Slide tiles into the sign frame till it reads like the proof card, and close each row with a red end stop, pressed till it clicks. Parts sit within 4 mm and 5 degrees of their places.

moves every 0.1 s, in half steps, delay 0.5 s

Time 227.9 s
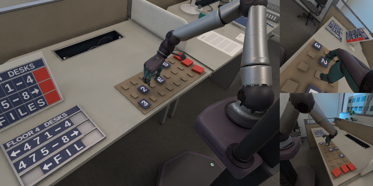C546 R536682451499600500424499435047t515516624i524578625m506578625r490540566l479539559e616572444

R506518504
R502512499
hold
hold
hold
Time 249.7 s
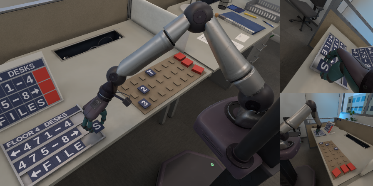C546 R471684373501600500426500433039t515520624i524574626m506574625r490543556l478542551e555576412

Rt501513498
Ri499493499m500493498
Rt501514497
hold
hold
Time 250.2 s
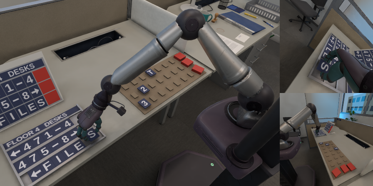C546 R467689368500600500426500433040t515519624i524574626m506574626r490543556l478542551e550580408

hold
hold
R504498501
hold
hold
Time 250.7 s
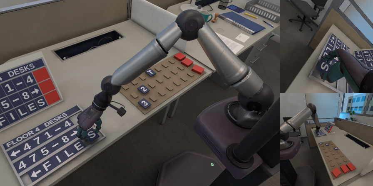C546 R467690368500600500426500433039t516520624i523574626m506574625r490543556l478542551e550581408

hold
R506510498
R508520497
R509524497
R506520498
R502512499
R499506503
hold
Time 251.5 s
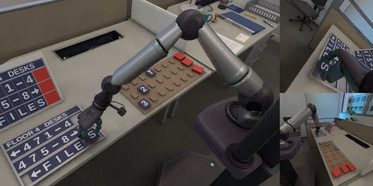C546 R468690368500600500426500433039t516520624i523574626m506574625r490543556l478542551e550581409

R499500504
Rt500515497
hold
hold
hold
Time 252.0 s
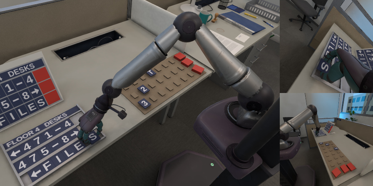C546 R468694367500600500426500433039t516519624i523574626m506574625r490543556l478542551e549583410

Rt500507499i500496499m500496499
R502498499t501500500i500499500m500499500
Rt500498500i500502500m500502500
Rt500497500i500504500m500504500
R501498497t500498500
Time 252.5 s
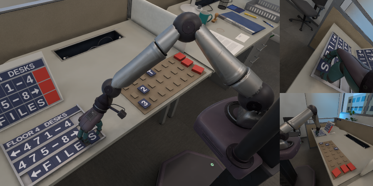C546 R468694368500600500426500433039t515520624i523574626m506574625r490543556l478542551e549583410

hold
Ri500502500
Rm500501500
hold
hold
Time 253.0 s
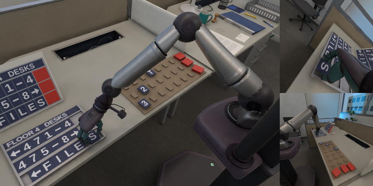C546 R468694368500600500426500433045t515517624i524576625m506576625r490543556l478542551e549583410

R496496493494500506500
R489496487489500512500
R478494480486500515500r500499502l500499501
R472494473486500515500
R469496470
R471498470r500500501l500500501
R477498474t500501500
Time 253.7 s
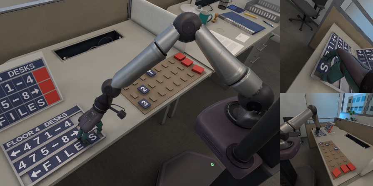C546 R468694367499600500426499433048t515515624i524578625m506578625r490543556l478542551e549584410

R482498479499500503500
R489498487
R493498492t500502500
hold
hold
